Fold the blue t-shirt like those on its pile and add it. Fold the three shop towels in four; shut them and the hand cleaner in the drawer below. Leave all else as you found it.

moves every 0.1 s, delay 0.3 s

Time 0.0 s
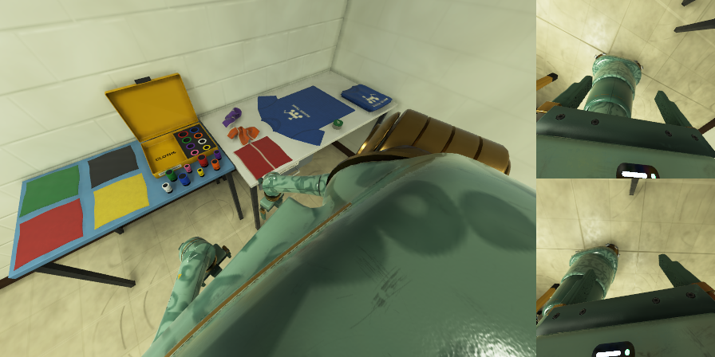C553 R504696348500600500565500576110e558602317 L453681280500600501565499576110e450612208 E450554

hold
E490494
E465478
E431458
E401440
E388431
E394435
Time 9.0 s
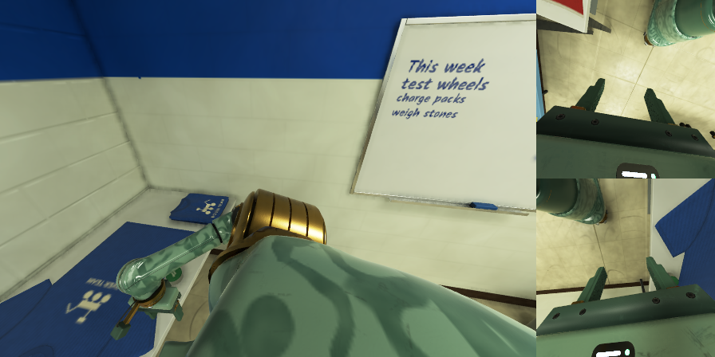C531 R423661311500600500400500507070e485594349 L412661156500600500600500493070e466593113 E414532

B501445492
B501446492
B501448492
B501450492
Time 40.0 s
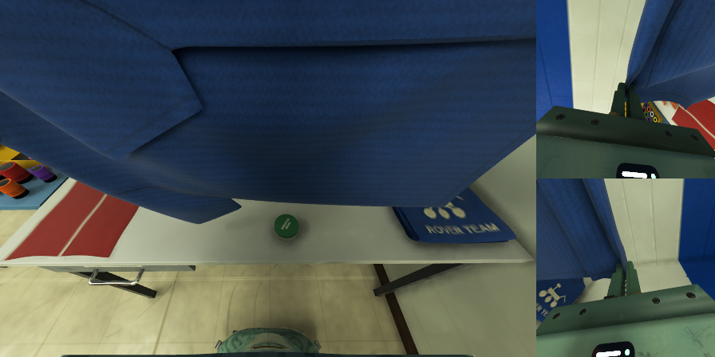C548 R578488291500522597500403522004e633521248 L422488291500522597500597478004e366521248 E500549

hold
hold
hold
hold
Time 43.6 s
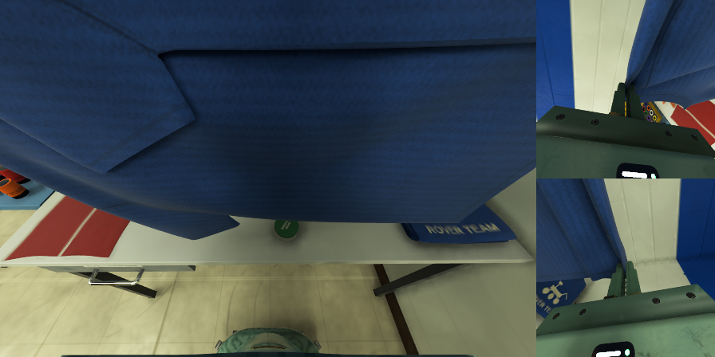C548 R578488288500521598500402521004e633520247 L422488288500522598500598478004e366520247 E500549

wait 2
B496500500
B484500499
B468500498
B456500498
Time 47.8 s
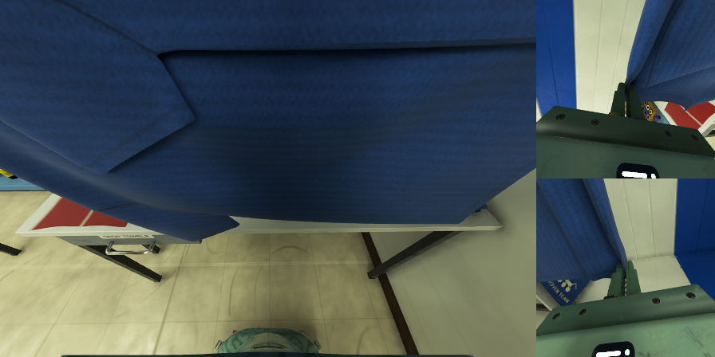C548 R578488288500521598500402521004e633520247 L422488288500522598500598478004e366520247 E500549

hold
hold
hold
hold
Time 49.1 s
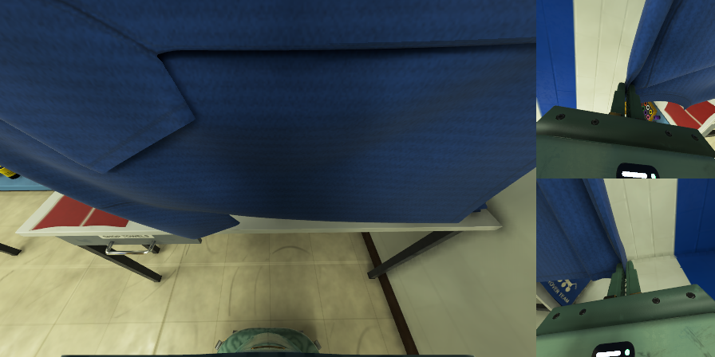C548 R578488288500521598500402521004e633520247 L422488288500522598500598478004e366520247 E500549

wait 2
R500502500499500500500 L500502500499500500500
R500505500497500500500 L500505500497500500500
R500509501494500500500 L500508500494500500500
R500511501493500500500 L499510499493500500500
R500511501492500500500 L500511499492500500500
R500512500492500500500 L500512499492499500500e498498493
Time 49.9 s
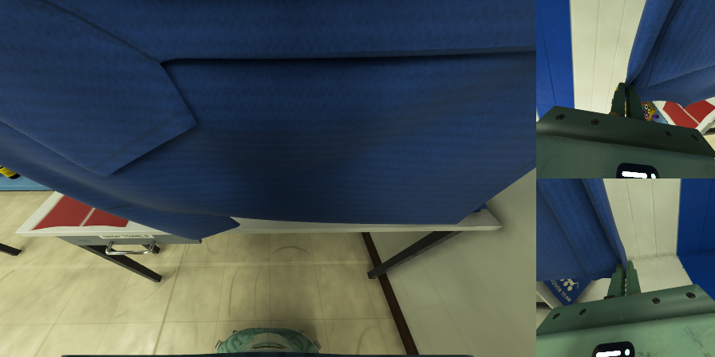C548 R578490288500526597500403526004e633520246 L422490288500526596500596474004e366520246 E500549

R500512500492500500500 L500512500492499500500e499497492
R501512501492500500500e501499494 L499512500492500500500e499499493
R500512501492500500500e501498493 L499511499492500500500e499500496
R500512502492500500500e501499495 L500512500493500500500e499500497
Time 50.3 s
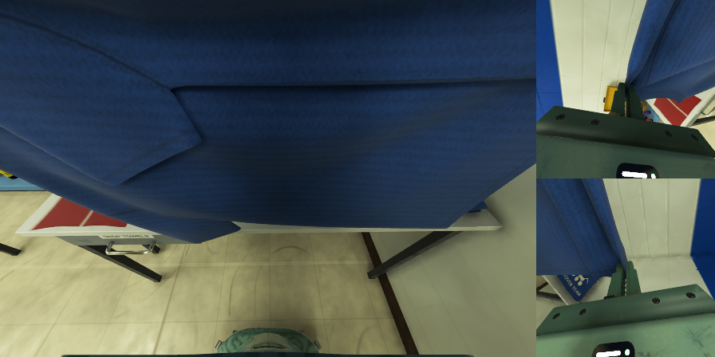C548 R577495288500537593500407537004e633520246 L422495288499537593500593463004e365519244 E500549

R500512506493500500500e501501498 L500512506494500500500
R500511512495500500500 L500511512494500500500
R500511516496500500500 L499511516495500500500
R500511517496500499500 L500511517496500500500
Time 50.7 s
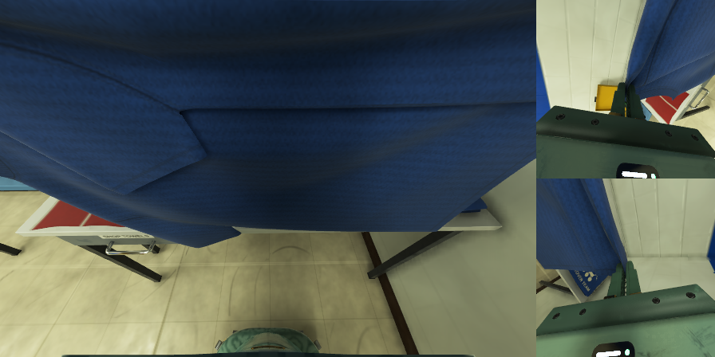C548 R577500290499547588500412547004e634520244 L422500289499546589500589454004e365520243 E500549

R500511517496500500500 L499511517497500500500
R500510517497500500500 L499510517497500500500
R500507518498500500500 L499507518
R500504520 L500504520499499500500
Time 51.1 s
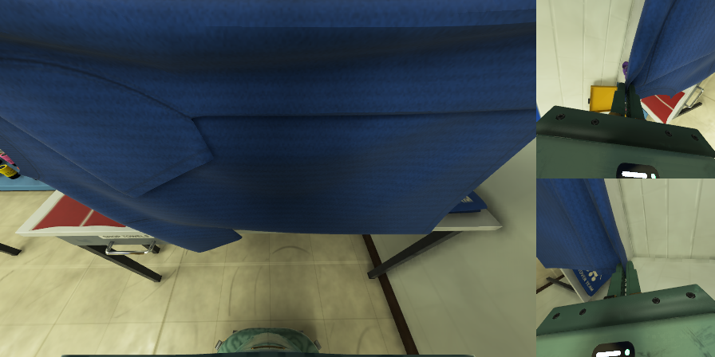C548 R577505297500552585499415552004e634521246 L422505296500552585500585448004e365521246 E500549

R500503520 L500502520499499500500
R500502520499500500500 L500502520
R500502520 L500502520
R500502520 L499502520500500500500
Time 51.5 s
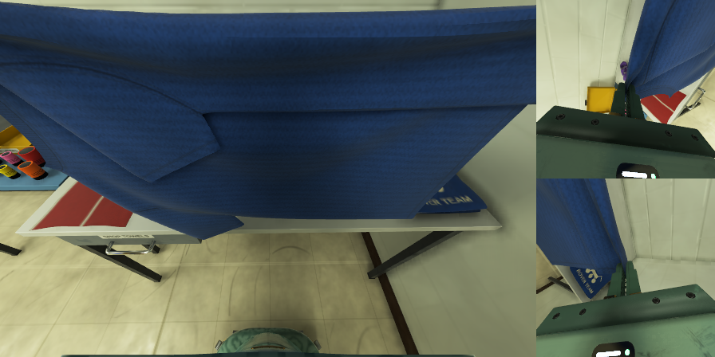C549 R577507305500554584499416554004e633523250 L422507304499554584500584446004e366523250 E500549

R500502520 L499502520
R500502520 L500502520
R500502520 L500502520499500500500
R500503520499500500500 L500503520
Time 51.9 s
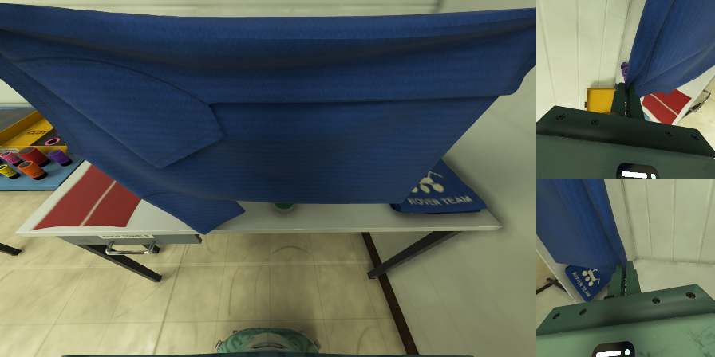C548 R577508314499555583499417555004e632524255 L422508313499555584500584445004e367524254 E500549

R501505519 L499505519
R500508518499500500500 L499508518499500501500
R500510517499501500500 L500510517
R500510516499501500500 L500510517499500500500
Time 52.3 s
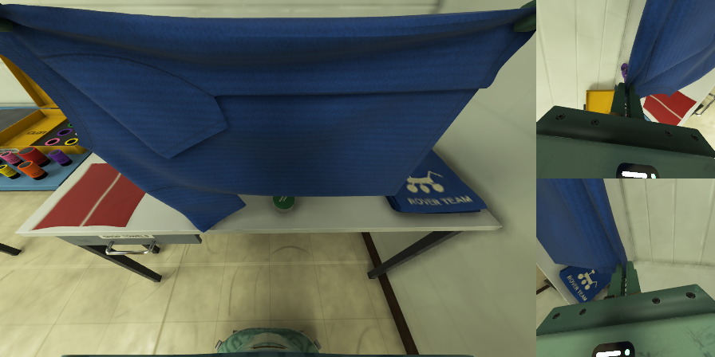C549 R577510322499556583499417556004e630526259 L422510321500556583500583444004e369526259 E500549

R500512515498500500500 L499512515499500500500
R500513512 L499512512498500500500
R500508506 L500508506
hold
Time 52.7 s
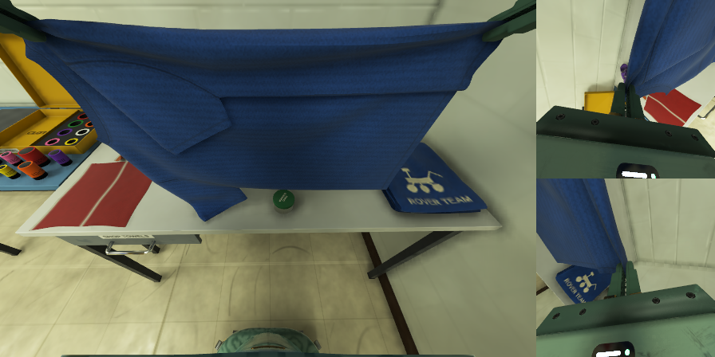C549 R577515330500558582500418558004e629528263 L421515329500558582500582442004e370529262 E500549

R501499499
hold
hold
hold
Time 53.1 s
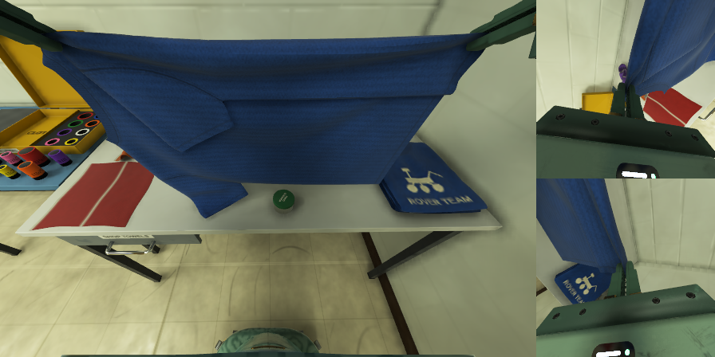C548 R577517332499558581500419558004e629530263 L421517331500559581500581441004e370530262 E500549

hold
hold
L500499499
hold
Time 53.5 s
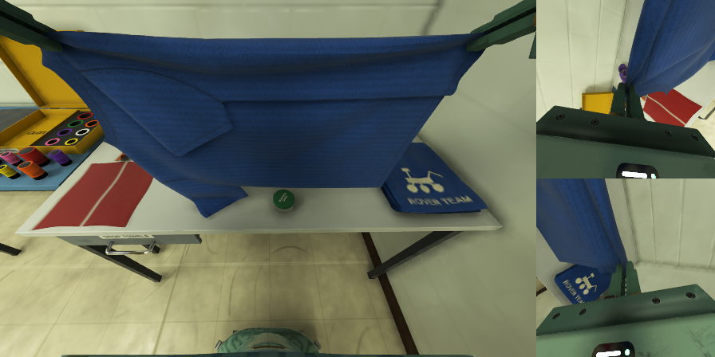C548 R577517332499558581500419558004e629530263 L421517331500559581500581441004e370530262 E500549

hold
hold
hold
R500508501499500500500 L499508501
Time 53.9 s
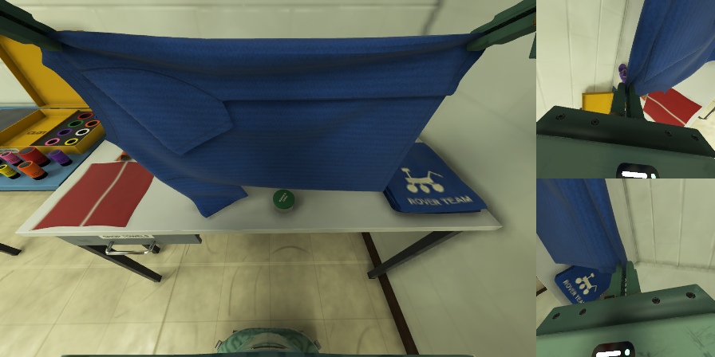C548 R577517332499558581500419558004e629530263 L422517330500559581500581441004e370530262 E500549

R500516503498500500500 L499516503499500500500
R500521505498500500500 L500520505498500500500
R500520505498500500500 L500520505497500500500
R500521504498500500500 L500521504
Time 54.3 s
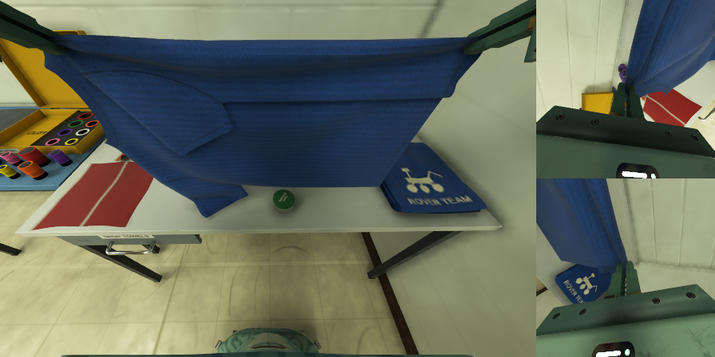C548 R577520332499559581500419559004e629531263 L421520331500559581500581441004e369531262 E500549

R500520504497500500500 L500520504498500500500
R500517509497500499500 L499517509497500500500
R500514513497500500500 L499514514497500500500
R500514516497500500500 L500513516497500500500
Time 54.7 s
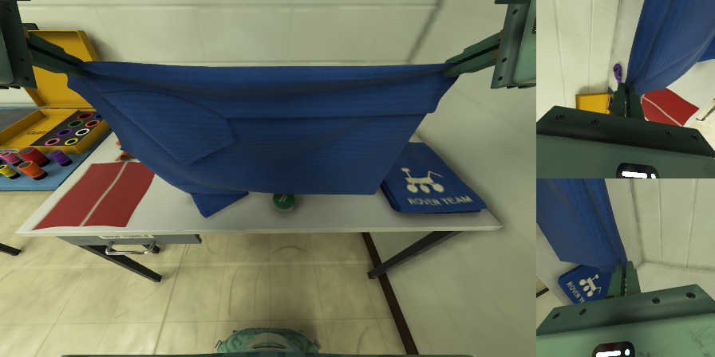C548 R577529335499562579500421562004e630535262 L422529333500562579500579438004e369535261 E500549

R500513516497500500500 L500513515497499500500
R500512515497500500500 L499512515497499500500
R500512515497500500500 L499513515496500500500
R500513516496500500500 L499513516496500500500
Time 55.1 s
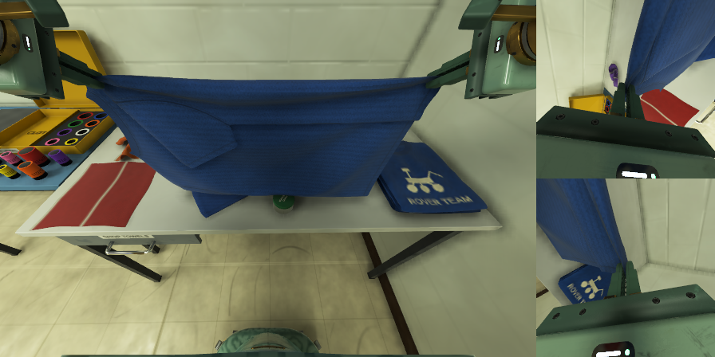C549 R577535341499565576499424565004e628537265 L421535340500565576500576435004e370537264 E500549

R500513515496500500500 L500513516497500500500
R500513515 L500513515498500500500
R500513515498501499500 L500513514498500500500
R500513515498501499500 L499513514498500500500
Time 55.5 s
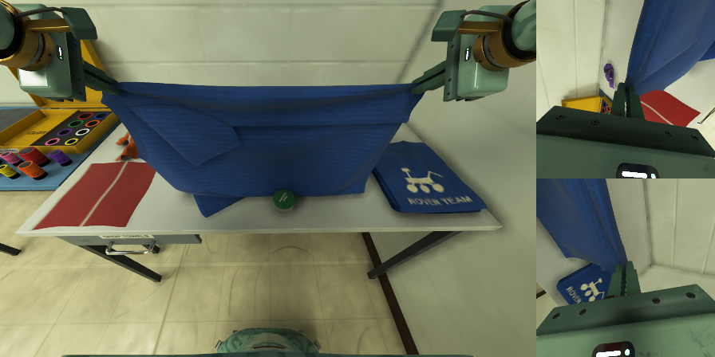C549 R577541348499569572499428569004e626540269 L421540347500569572501572431004e372539268 E500549

R500513514498500500500 L500513515498500500500
R500514514498500500500 L500513515498500501500
R501513514497500500500 L500513514498500501500
R500513515 L499514514497500500500
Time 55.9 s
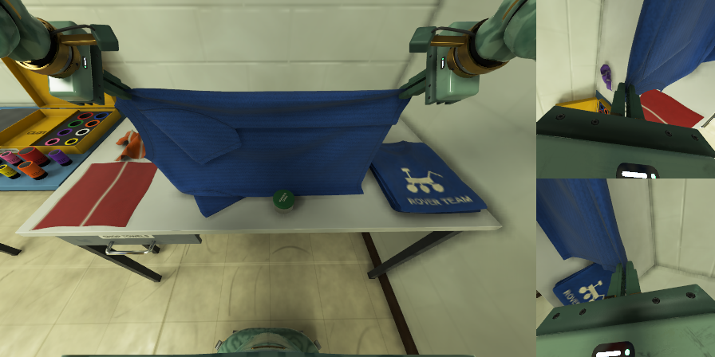C549 R577546354500572570499430572004e623542273 L421546353500572570500570428004e375542271 E500549

R500513515498500500500 L499514515
R500513514498500500500 L500513515498500500500
R500513514498500500500 L500513514498500500500
R500514514498500500500 L500513514498499500500
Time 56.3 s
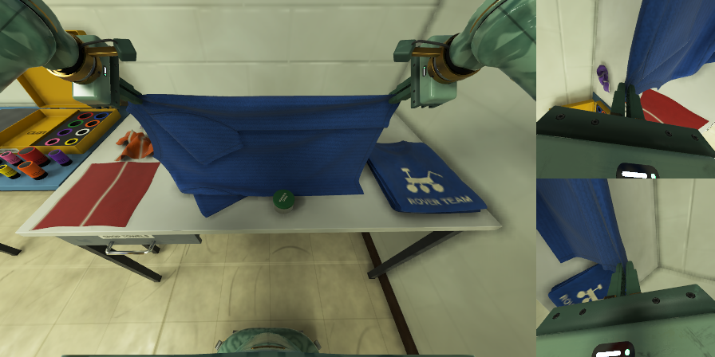C549 R577552361500574567499433574004e620545276 L421552360500574567500567426004e378545275 E500549

R500514514497500500500 L499513514498499500500
R500513515 L500513515498500500500
R500512515498500499500 L499513515498500501500
R500513514498500499500 L499513514498500500500
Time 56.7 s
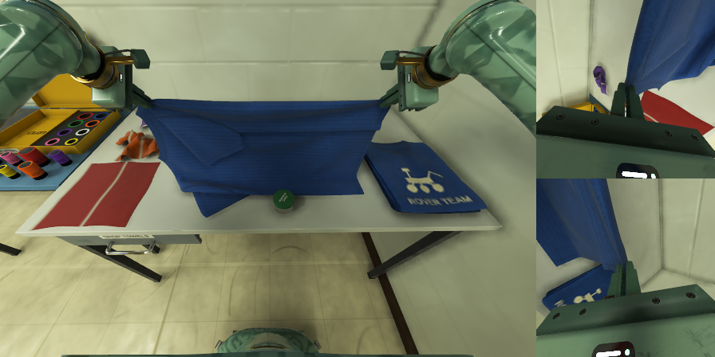C549 R577558367499577564499436577004e617547280 L421558366500576564501564424004e381547279 E500549

R500513514498501500500 L500513514498500500500
R500510511498501500500 L500510511498500500500
R501507508 L500507508
R501503503 L499503503
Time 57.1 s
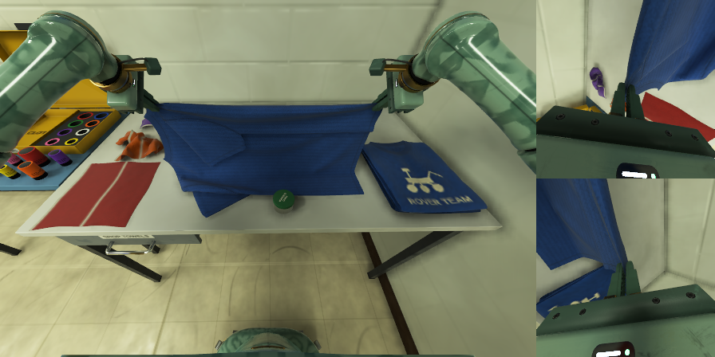C549 R577564374500579562499438579004e613549284 L421564372500579562500562421004e385549282 E500549

hold
R500499499 L500499499
hold
hold
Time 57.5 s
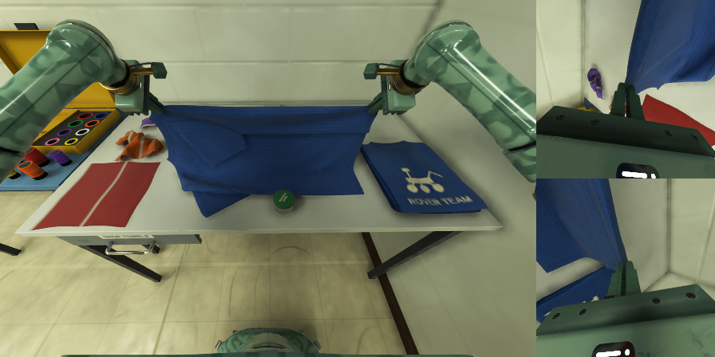C549 R577566376500579561500439579004e611550285 L421566375500579561500561421004e386550284 E500549

hold
hold
hold
hold
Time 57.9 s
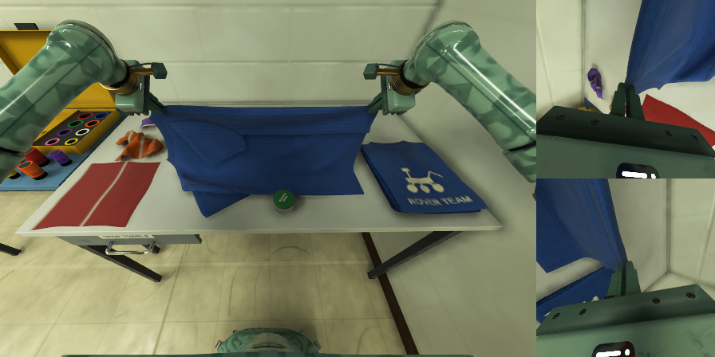C549 R577566376500579561500439579004e611550285 L421566375500579561500561421004e386550284 E500549

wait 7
R500499499
R500499498 L500499498
R500499497 L500499497 B502500500
R500499496 L500499496 B503500500
R501500496 L500499496 B504500500
R501500494 L500499494 B506500500
R501499492 L500499492 B507500500
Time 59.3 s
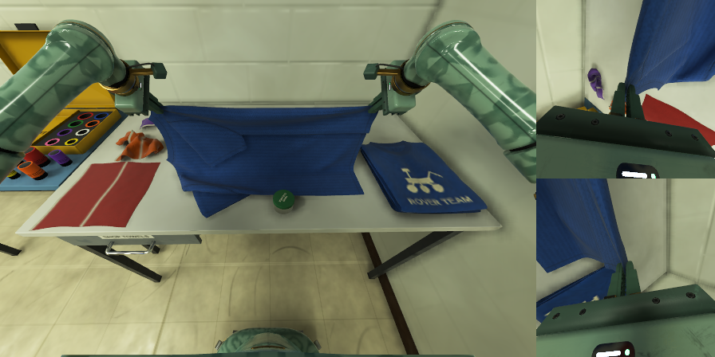C548 R577566375500579561500439579004e612550285 L421566374500579561500561421004e386550283 E500549

R500499492 L499500492 B508500500
R500499491 L500500491 B509500500
R500499489 L500499489 B510500500
R501500488 L500500488 B511500501
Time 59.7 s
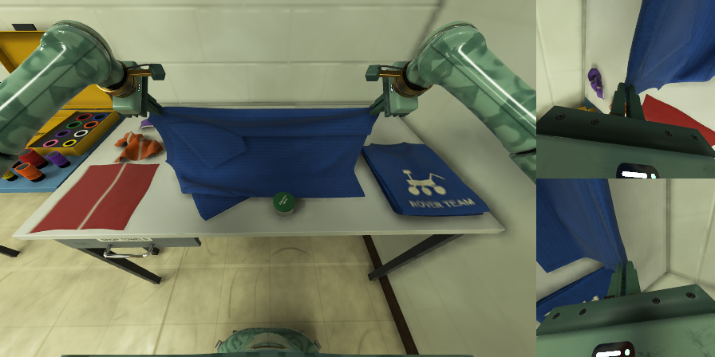C549 R577566372500579561500439579004e614550283 L421566371500579561500561421004e384550282 E500549

R501500487 L500499488 B512500501
R501499487 L500499487 B513500500
R500499486 L500499486 B514500500
R501500485 L501500485 B514500500
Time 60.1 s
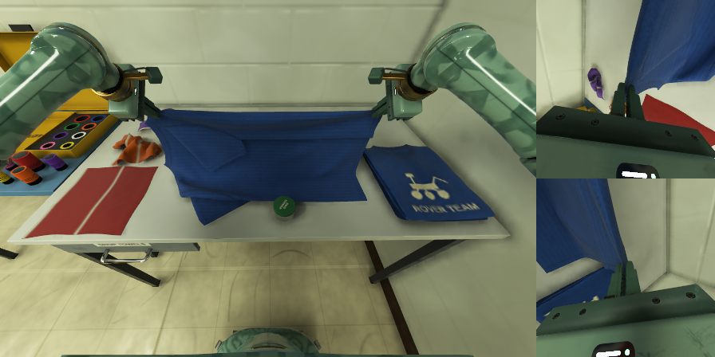C548 R577566368500579561500439579004e616550280 L421566367500579561501561421004e382550279 E500549

R500500484 L500500485 B515500500
R501499483 L500499484 B516500500
R501499484 L500499484 B516500501
R501500484 L501500483499500500500 B517500501
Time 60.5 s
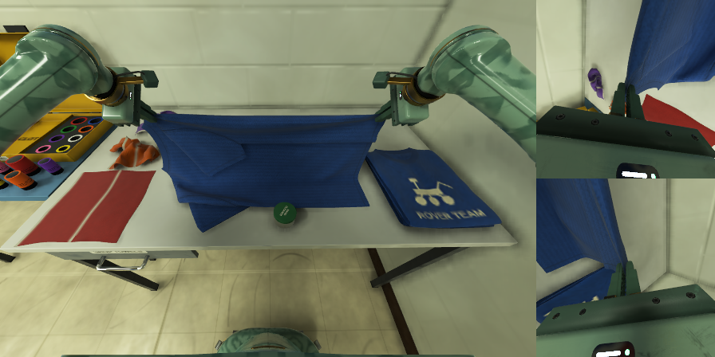C548 R577566362500579561500439579004e620550276 L422566361500579561500561421004e378550275 E500549

R500499482 L500499482 B517500500
R500500482 L500500483 B517500500
R500500482 L500499483 B518500500
R501499482 L500499482 B518500500
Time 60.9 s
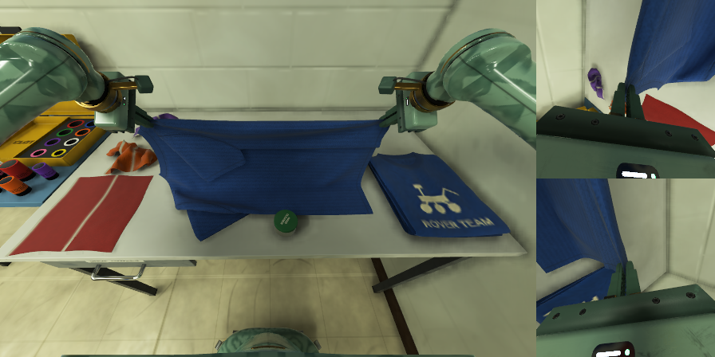C549 R578566355500579561500439579004e623549272 L422566354500579561500561421004e375549271 E500549

R501499482 L500499482 B518501500
R500500482 L500500482 B518501501
R500499481 L500499482 B518500501
R501500482 L501500483 B517500500
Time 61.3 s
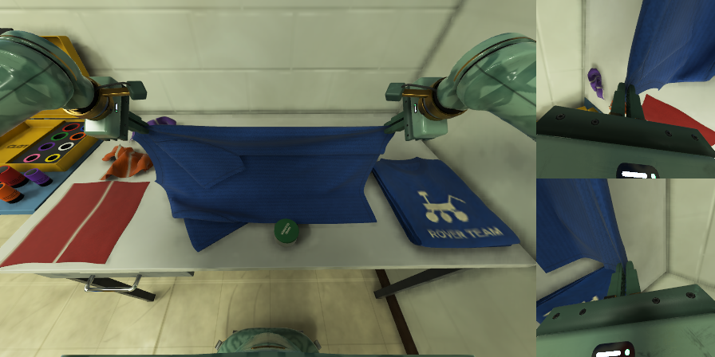C549 R578566348500579561500439579004e626548267 L422566347500579561500561421004e372548267 E500549

R502500483 L502499483 B517500500
R501499482 L500499482 B517500500
R500499484 L499500484 B516500500
R500499484 L500500484 B516500500
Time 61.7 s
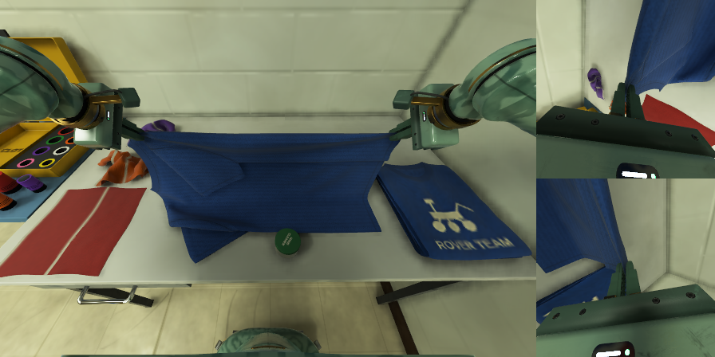C548 R578566340500579561500439579004e629547262 L422566340500579561500561421004e369546262 E500549

R500499484 L500499485 B515500501
R501500485 L500499485 B515500501
R501500486 L500500486 B514500500
R501499487 L500500487 B513500500
